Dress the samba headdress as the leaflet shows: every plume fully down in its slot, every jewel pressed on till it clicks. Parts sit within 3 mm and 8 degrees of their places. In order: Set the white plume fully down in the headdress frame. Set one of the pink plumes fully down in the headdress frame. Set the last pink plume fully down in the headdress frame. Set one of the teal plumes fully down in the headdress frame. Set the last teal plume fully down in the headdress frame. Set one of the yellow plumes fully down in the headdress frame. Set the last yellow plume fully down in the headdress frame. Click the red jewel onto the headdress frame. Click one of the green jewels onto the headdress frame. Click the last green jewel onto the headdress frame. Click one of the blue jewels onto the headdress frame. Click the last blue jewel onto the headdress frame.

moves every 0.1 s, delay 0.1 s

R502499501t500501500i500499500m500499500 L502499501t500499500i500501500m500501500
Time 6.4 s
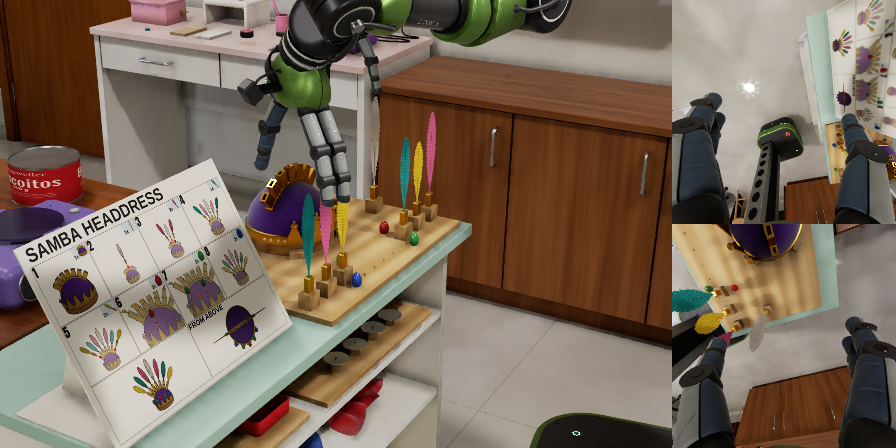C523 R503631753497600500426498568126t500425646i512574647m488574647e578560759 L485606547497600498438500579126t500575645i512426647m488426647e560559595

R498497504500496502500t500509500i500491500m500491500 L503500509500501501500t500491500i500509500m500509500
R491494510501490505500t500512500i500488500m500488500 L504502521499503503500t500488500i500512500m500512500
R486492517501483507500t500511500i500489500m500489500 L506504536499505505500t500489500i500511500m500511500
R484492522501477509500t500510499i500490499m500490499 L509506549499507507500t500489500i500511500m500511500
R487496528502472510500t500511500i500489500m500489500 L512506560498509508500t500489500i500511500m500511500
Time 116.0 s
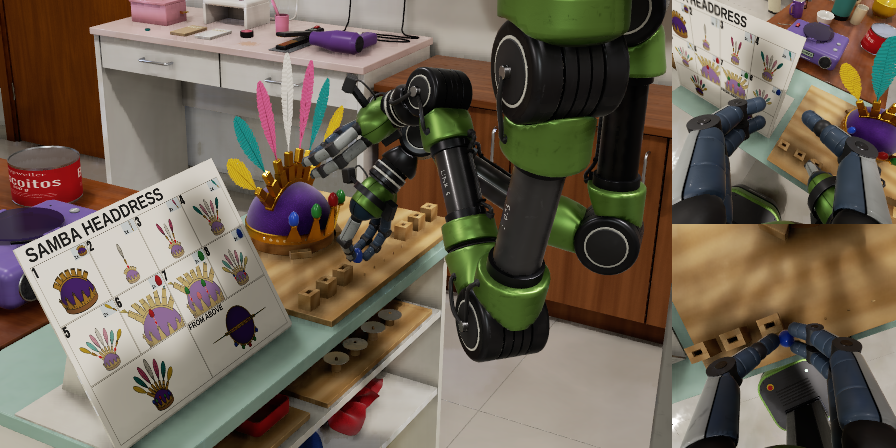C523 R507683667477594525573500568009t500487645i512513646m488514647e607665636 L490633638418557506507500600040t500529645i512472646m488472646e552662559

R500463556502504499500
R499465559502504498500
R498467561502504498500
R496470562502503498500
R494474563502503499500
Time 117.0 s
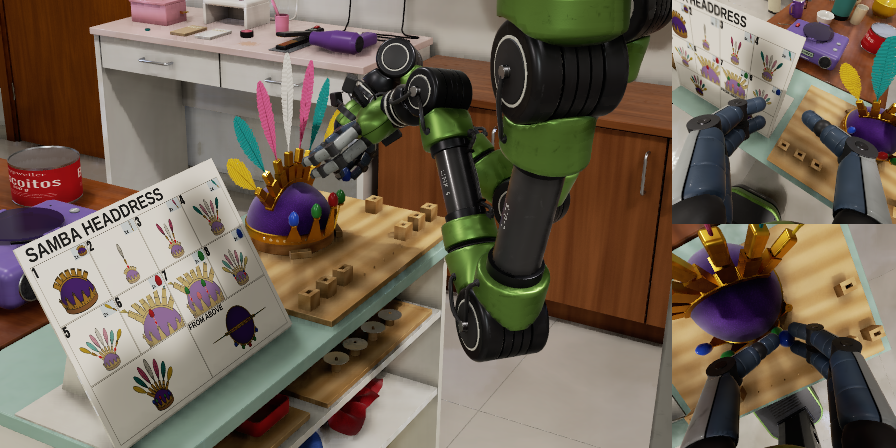C523 R501664715483594530579495561009t500487645i512513646m488514647e579659659 L490633638418557506507500600040t500529645i512472646m488472646e552662559

R489516521501502499500
R494512511501501499500
hold
hold
hold
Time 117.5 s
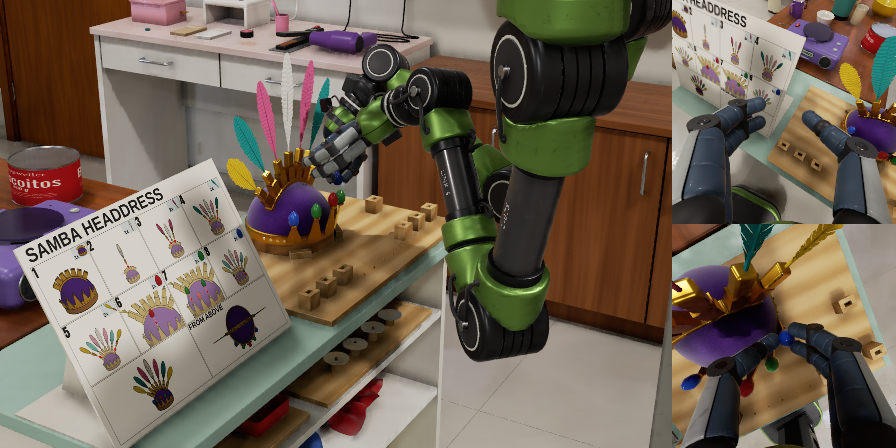C523 R498669722485594531580493560009t500487645i512513646m488514647e576657664 L490633638418557506507500600040t500529645i512472646m488472646e552662559

R500499499
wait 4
R500498498
hold
hold
R500499499
hold
hold
R500504499
R501508499
R501511499
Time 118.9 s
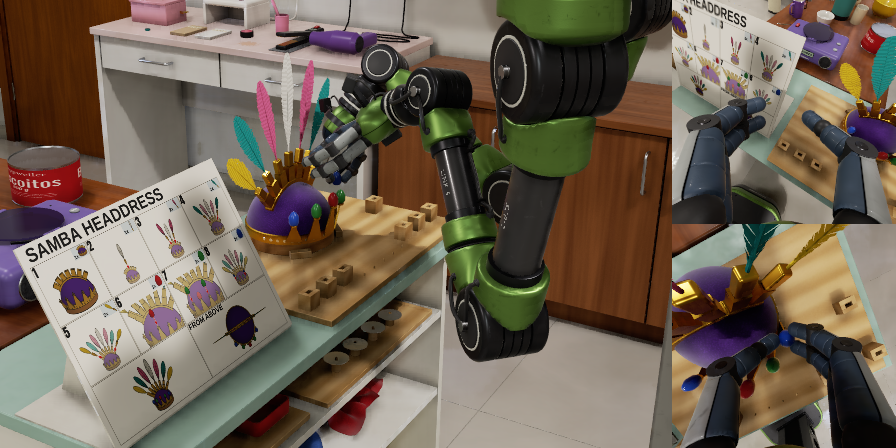C523 R498670722485594531580493560009t500487645i512513646m488514647e576657664 L490633638418557506507500600040t500529645i512472646m488472646e552662559

R501510499t500504499m500493498
R501509499
R501507499
R500505499
R500504499
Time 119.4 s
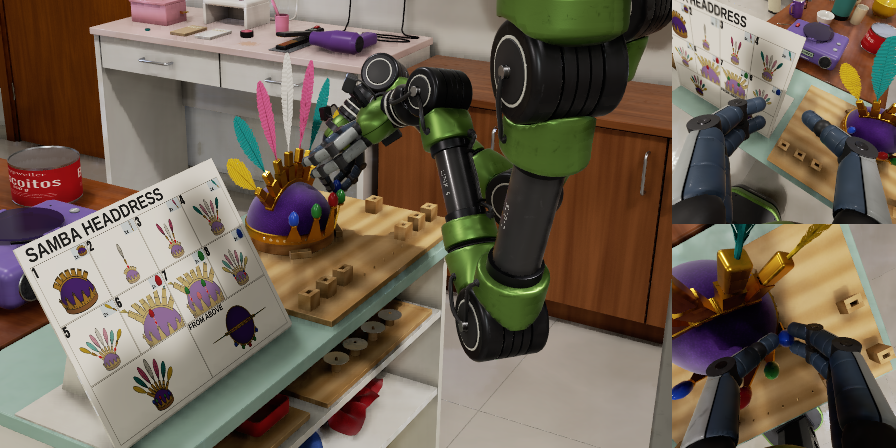C523 R498674722485594531580493560009t500486645i512513646m488513647e577657662 L490633638418557506507500600040t500529645i512472646m488472646e552662559

R500503499
R500503499
R500503499
hold
R500502499i500497499m500495498
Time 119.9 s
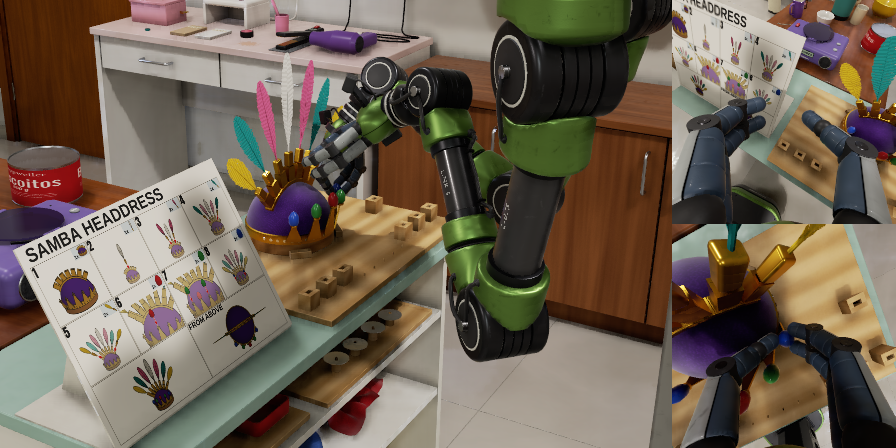C523 R498676722485594531580493560009t500486645i512513646m488513647e578658662 L490633638418557506507500600040t500529645i512472646m488472646e552662559

Rt500503499i500498499m500496498
hold
hold
Rt500505499i500496499m500494498
R501500499t500510496i500492497m500491496
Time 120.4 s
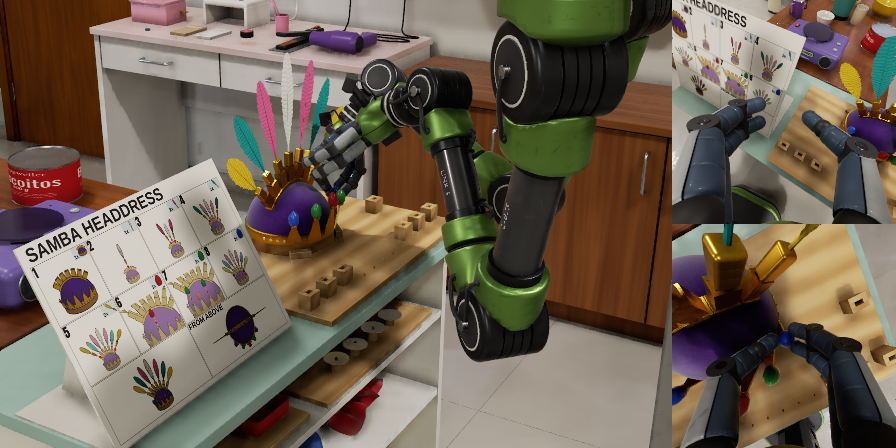C523 R498676722485594531580493560010t500486645i512513646m488513646e578658662 L490633638418557506507500600040t500529645i512472646m488472646e552662559

R501501499t500515493i500489495m500487494
R500503499i500489495m500486494
R500504499i500489495
R500505499t500514494i500488495m500485494
R501506499t500516493i500487495m500484494
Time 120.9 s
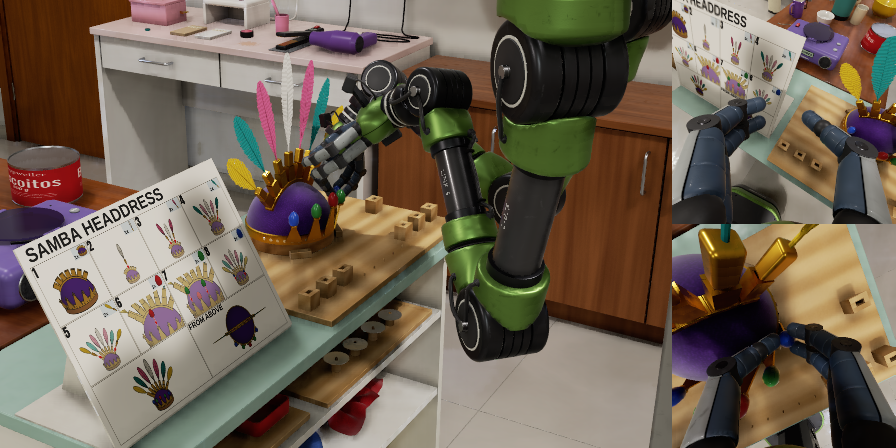C523 R498677722485594531580493560007t500488644i512512645m488513646e578658662 L490632638418557506507500600040t500529645i512472646m488472646e552662559

R501508499t500518491i500485494m500482492
R501509499t500519490i500484493m500481491
R501510499t500519491m500481492
R501510499
hold
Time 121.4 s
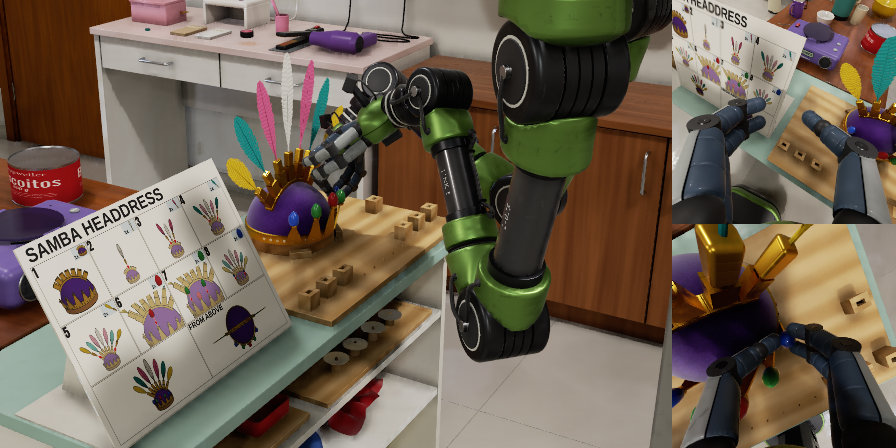C523 R498677722485594532580493560006t500489644i512511645m488513646e578658661 L490632638418557506507500600040t500529645i512472646m488472646e552662559

Rt500520490i500485494m500482493
hold
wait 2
R500504499t500512494i500491496m500489496
R500499499t500502499i500498499m500498499
R500498498t500499500i500501500m500501500
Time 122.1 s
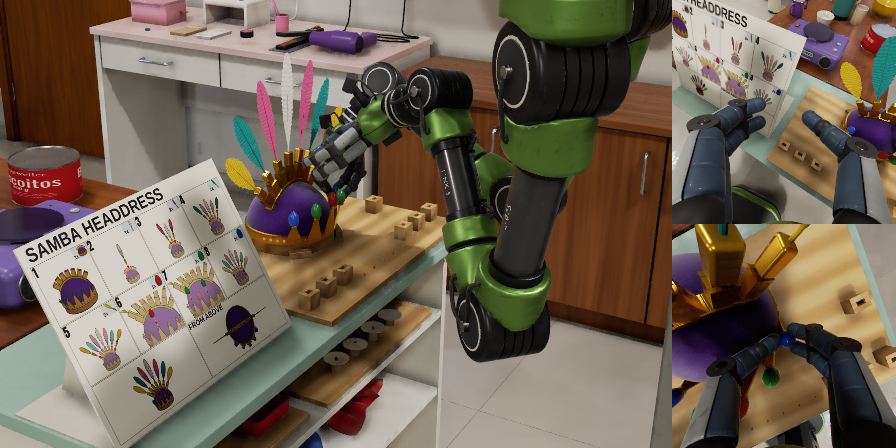C523 R497677722485594532580492560007t500488644i512512645m488513646e578658661 L490633638418557506507500600040t500529645i512472646m488472646e552662559

R501496498t500498500i500502500m500502500
R502490496t500497500i500503500m500503500
R504483494500500501500t500493500i500506500m500506500
R510475494503498505500t500487501i500514501m500513500
R517471495507496510500t500488501i500512501m500510500
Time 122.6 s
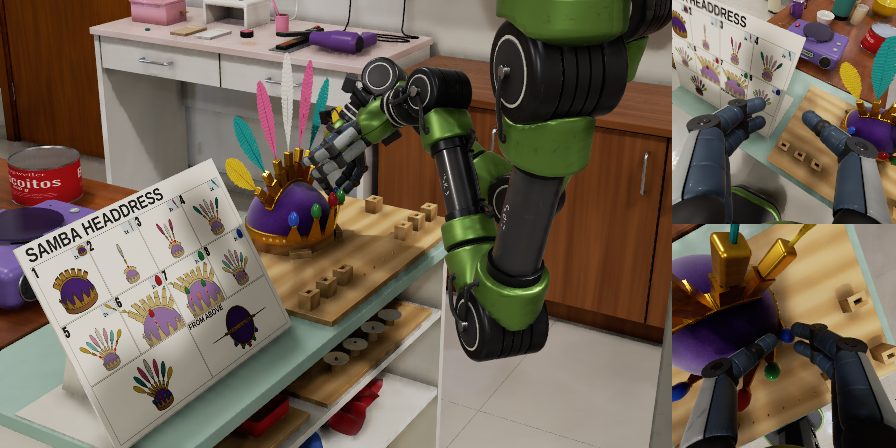C523 R498674721485594531580493560019t500482644i512517645m488519646e578658662 L490633638418557506507500600040t500529645i512472646m488472646e552662559

R529473497510495514500i500508501
R541478499513494517500t500496501
R552484498514493517500
R560489496515493517500
R563492494515494517500
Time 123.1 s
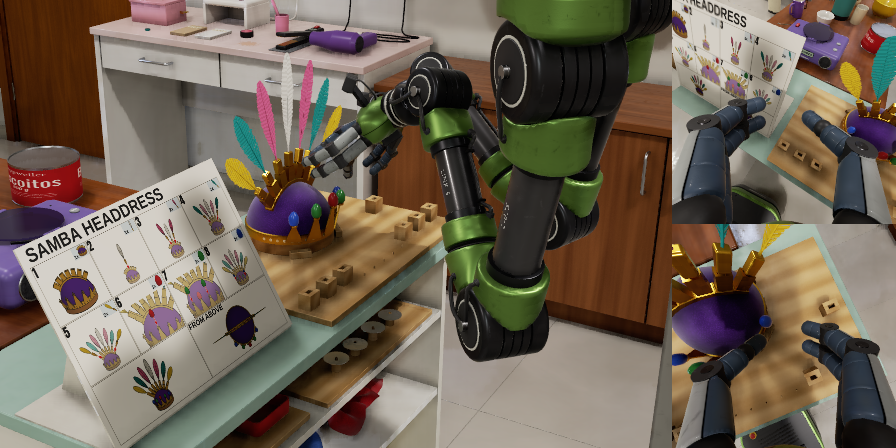C523 R511665721464583543576499565039t500472646i512527647m488527646e590663653 L490633638418557506507500600040t500529645i512472646m488472646e552662559

R564495492515495516500
R559496492514496515500
R552497492513497512500
R542497493511498510500
R532497494509498508500
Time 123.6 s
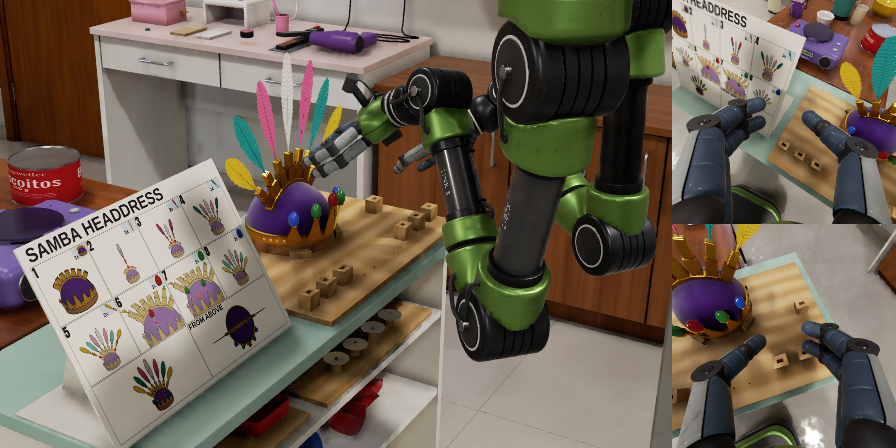C523 R535663718445564554571501571039t500471646i512527647m488527646e607665631 L490632638418557506507500600040t500529645i512472646m488472646e552662559

R520498496506499505500
hold
hold
R502499499
hold
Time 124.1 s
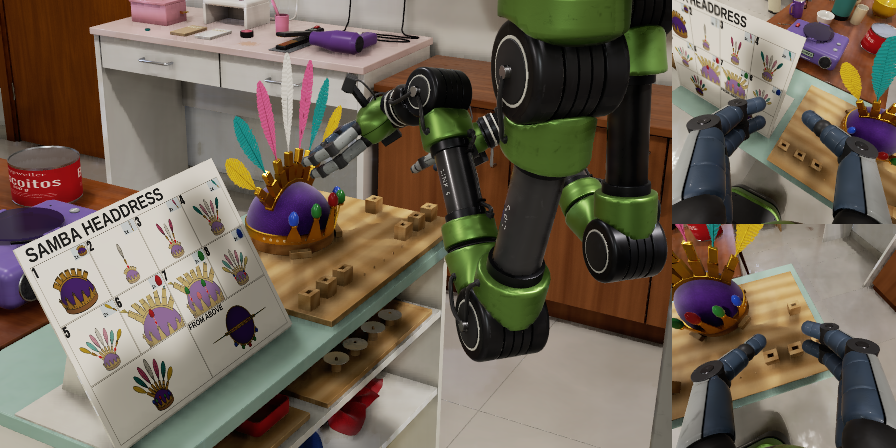C523 R541663717441557557570501572039t500471646i512527647m488527646e609664622 L490633638418557506507500600040t500529645i512472646m488472646e552662559

hold
hold
hold
R501500499
hold
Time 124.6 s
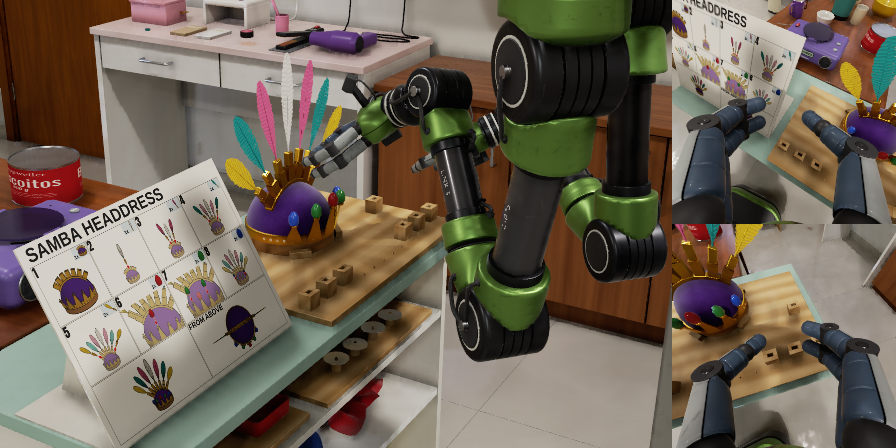C523 R541662717441557557570500571039t500471646i512527647m488527646e609664622 L490633638418557506507500600040t500529645i512472646m488472646e552662559

hold
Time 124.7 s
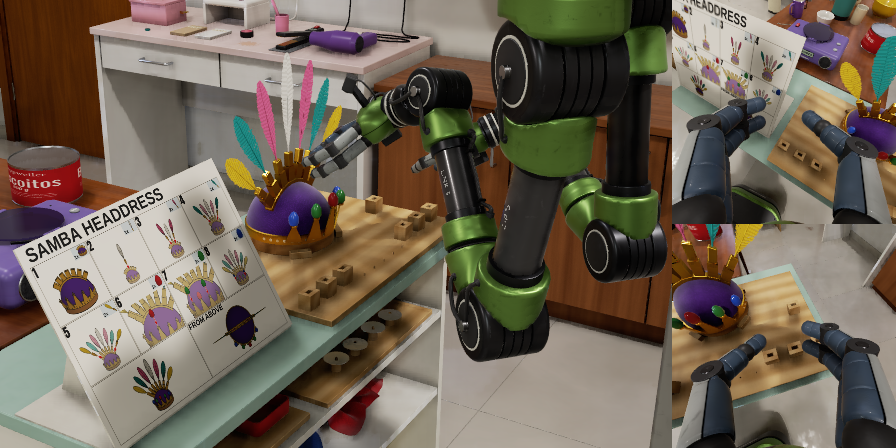C523 R541663717441557557570500571039t500471646i512527647m488527646e609664622 L490633638418557506507500600040t500529645i512472646m488472646e552662559

R501500499
hold
hold
hold
hold
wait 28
done
